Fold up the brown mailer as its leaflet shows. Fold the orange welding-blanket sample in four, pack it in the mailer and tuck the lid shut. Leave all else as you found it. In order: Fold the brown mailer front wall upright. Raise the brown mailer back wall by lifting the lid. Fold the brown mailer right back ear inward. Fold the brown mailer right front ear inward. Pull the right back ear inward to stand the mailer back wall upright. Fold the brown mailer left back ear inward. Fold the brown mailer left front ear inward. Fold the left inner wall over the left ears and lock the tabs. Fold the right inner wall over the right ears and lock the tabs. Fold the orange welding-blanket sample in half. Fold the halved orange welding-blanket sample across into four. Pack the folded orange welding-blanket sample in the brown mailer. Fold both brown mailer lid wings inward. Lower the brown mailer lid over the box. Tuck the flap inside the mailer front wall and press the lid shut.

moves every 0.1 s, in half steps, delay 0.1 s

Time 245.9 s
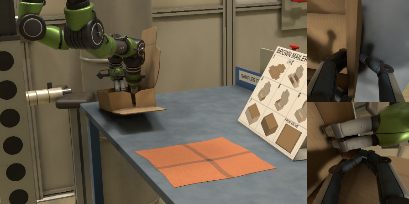C514 R475615763490557582492418556000t500501643i512512648m488514650e446546651 L461629762509595471474531592005t500509642i512487645m488487644e384546732

Rt500502499i500487496m500484494
Rt500502499i500486495m500483493
Rt500503499i500485495m500482493
R500512496t500503499
R500506496t500503498i500484494m500481492
R498502495t500503498i500484494m500481492
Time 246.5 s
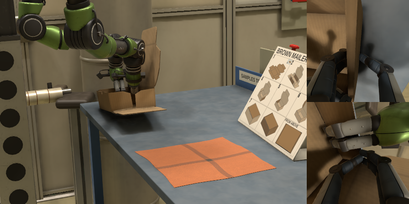C514 R475615763490557582492418556000t500503642i512512648m488513650e446546651 L461629762509595471474531592005t500509642i512487645m488488645e384546732

R498500495t500501499i500487495m500484493
R498498495t500495502i500494498m500491496
R497494496t500495503i500496499m500493498
R497492496m500493497
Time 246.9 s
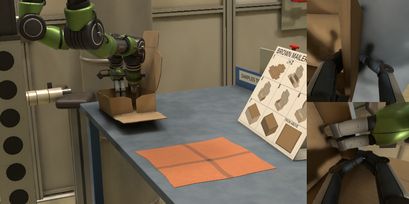C514 R475614763490558581493418557000t500503642i512507647m488509648e446546651 L461630762509595471474531592004t500508642i512487645m488487645e384546732

R498488499t500500501i500495498m500492497
R498484499t500499500i500496498m500495497
R499482497m500495498
R500482488i500496498m500495498
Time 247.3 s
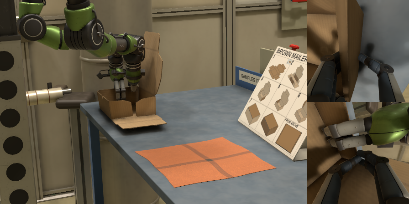C514 R475612763491559580493419558000t500500643i512506647m488506647e446546651 L461630762509595471474531592004t500508641i512486645m488487645e384546732

R504484477t500503499i500494497m500493497
R507488458t500504499i500493497m500492497
R509494441t500505498i500492497m500491496
R512498429t500504498i500493497m500492496
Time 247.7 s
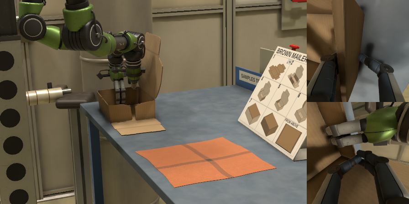C514 R475610759491559580493419558000t500500643i512505647m488505647e445546647 L461630762509595471474531592004t500508641i512486645m488487645e383546732

R512502429t500501500i500496498m500495497
R509502439t500497502i500499499m500498499
R507502454
R503500474t500497501
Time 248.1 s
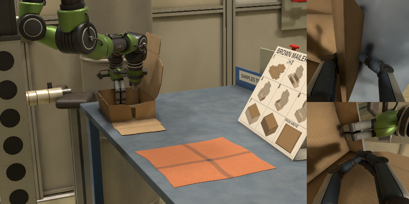C514 R478610748490559580493419558000t500499643i512506647m488505647e441547639 L461630762509595471474531592004t500508641i512486645m488487645e383546732

Rm500498499 Lm500516492
R499500497
Rt500499501m500497499
Ri500498499m500497498
Lt500491496i500512495m500512494
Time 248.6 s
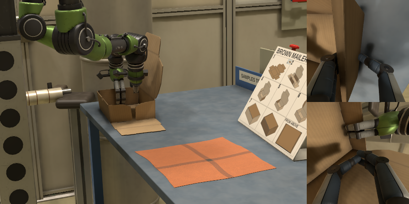C514 R478610744490559580493419558000t500498643i512506647m488505647e440547636 L461630762509595471474531592004t500508641i512486645m488487645e384546732

L498498499500498500500t500497499i500504499m500504499
L498498499500496500500t500501500i500499500m500499500
Lt500502500i500499500m500499500
Li500500499
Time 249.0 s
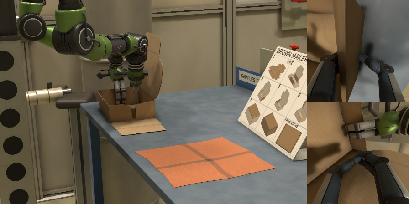C514 R478610744491559580493419558000t500499643i512506647m488505647e440547636 L461629762509595471473530591009t500509641i512483646m488484646e384546732

Rt500498500
Lt500503500i500499499m500499499
L499500497i500499499
Rm500498499
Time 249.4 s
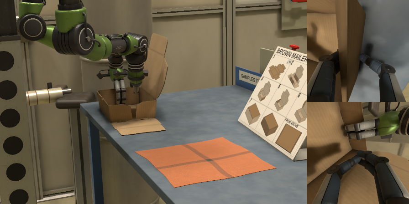C514 R478610744491559580493419558000t500498643i512506647m488505647e440547636 L461629762509595471472531591012t500511641i512482646m488482646e384546732

Li500500499m500501499
Lt500506501i500497499m500498499
Lt500510503i500496500m500497499
Lt500513504i500495501m500496500
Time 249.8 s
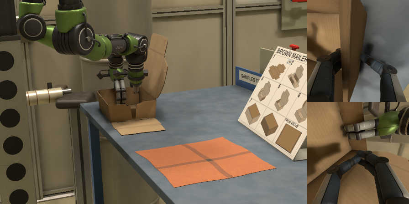C514 R478610744491559580493419558000t500498643i512505647m488505647e440547636 L461630762509595471472531591020t500516642i512479645m488479646e384546732

Ri500498499 Lt500509503m500497500
L498498499m500497501
L496490498504500500500t500506502
L497480496510500503500t500507502i500499500m500498501
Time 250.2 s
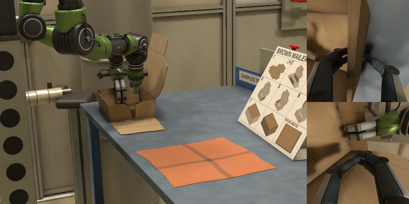C514 R478610744491559580493419558000t500498643i512505646m488505647e440547636 L461629762509595471472531591031t500523644i512475646m488474646e384546732

L498462495516500504500
L501448494521500507500t500501500
L499442493524500506500t500495499i500501500m500502500
L499440493524500506500t500488497i500506499m500506499
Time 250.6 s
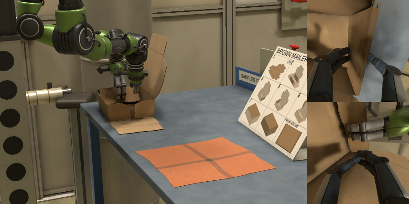C514 R478610745490559580493419558000t500498643i512505646m488505647e440547636 L461624762507597479472522593039t500530646i512473646m488473647e381546732

L498438495524500506500t500481494i500512497m500513497
L500440496523500508500t500480492i500516495m500516495
L500450496521500507500t500490496i500509497m500510497
L500462496515500506500t500497500i500504500m500504499
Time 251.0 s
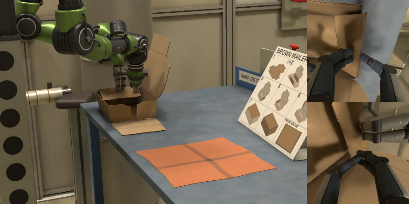C514 R478610744491559580493419558000t500498643i512505646m488505647e440547636 L461612761502600495471505596009t500511640i512485643m488485644e380545735

Lt500516506i500489504m500489504
hold
L498498499
Lt500505501i500494501m500494501
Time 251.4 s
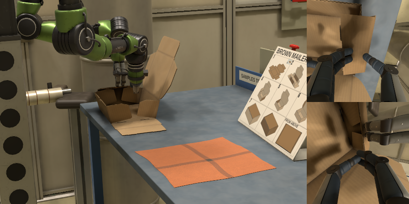C514 R478610744491559580493419558000t500498643i512505646m488505647e440547636 L461608761500600500471500596023t500520644i512480645m488481646e380546736

Li500495501m500495501
hold
hold
hold
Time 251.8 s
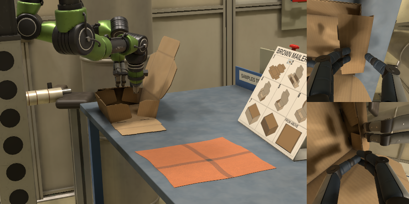C514 R478610745491559580493419558000t500498643i512505646m488505647e440547636 L461608761500600500471500596033t500525645i512475647m488475647e380546736

Li500499501
hold
R500496491496500500500 Lm500499500
R503494481489498499500 Li500500501
R508490468481496497500t500496501i500499499m500500499 Li500501500m500501500
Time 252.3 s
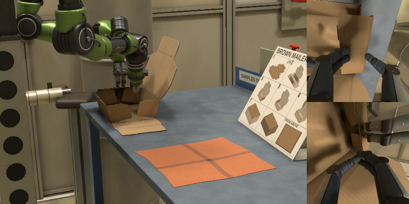C514 R478610744490560580493420559000t500498643i512505646m488505647e440547636 L461608761500600500471500596034t500525645i512474647m488474647e380546736

R511488460475496495500t500493502i500502500m500503500
R512486457471496495500t500487502i500508500m500510500 L498500499m500502500
R513486455471494495500t500492502i500505501m500506501
R513486455471494495500t500490501i500509500m500509500
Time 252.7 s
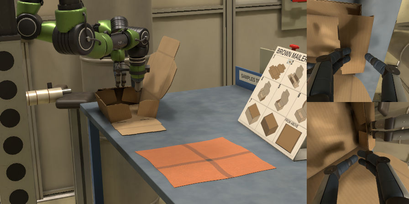C514 R480608737490571570489430570003t500489645i512509646m488510646e440547636 L461608761500600500471500596033t500525645i512476647m488475647e380546736

R513486455471494495500t500495500i500505500m500504500
R513486455470494497500t500493500i500507500m500507500
R514488453470494497500t500497500i500504500m500504500
R515492451471490498500t500497500i500505500m500504500 Lm500501499
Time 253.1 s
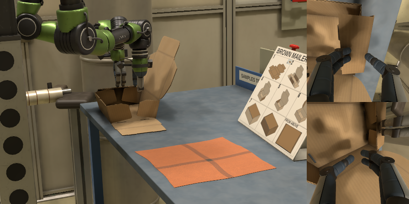C514 R483606730490581557485442580015t500483645i512515646m488515647e441547638 L461608761500600500471500596032t500525645i512476647m488476647e380546736

R517496452473488499500t500497500i500504500m500503500 Li500500499
R521498454477484501500
R522500453478482502500t500497500i500503500m500503500 Lm500499500
R523502451478480502500
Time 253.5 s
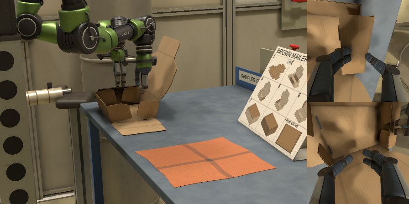C514 R486605720486590541478457588024t500479645i512520647m488520647e443547640 L461608761500600500471500596031t500525645i512477646m488477646e380546736

R523502451478480502500t500498500i500503500m500503500 Li500499501m500499501
R524504452478480502500i500502500
R522504453477480504500t500498500i500502500m500502500 Lm500499501
R519512458480482503500
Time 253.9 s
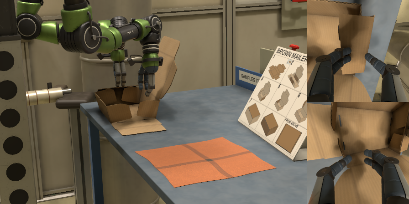C514 R491606711480594527468468589029t500476645i512523647m488523647e444547642 L461608761500600500471500596032t500525645i512476646m488477646e380546736

R513520464483486502500 Lm500498500
R506538473488490500500
R500552484
R496552491
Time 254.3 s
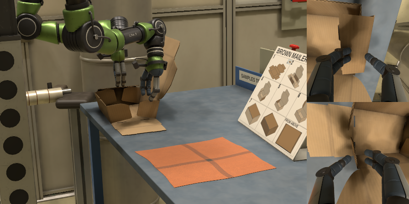C514 R493611705477596516461476589031t500475645i512524647m488524647e446547644 L461608761500600500471500596032t500525645i512476647m488476646e380546736

R494542494
R495524497 Lm500499501
R496512498
Li500499500
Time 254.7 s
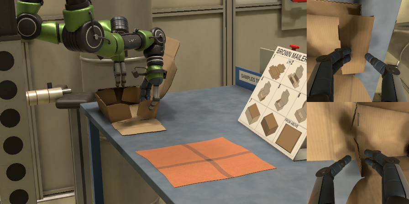C514 R492618705477596516461476589031t500475645i512524647m488524647e446547644 L461608761500600500471500596032t500525645i512476647m488476647e380546736

Rt500503500i500497500m500497500
Rt500502500i500498500
Ri500498500
Rt500502499i500498499m500498499
Rt500506499i500495499m500495499
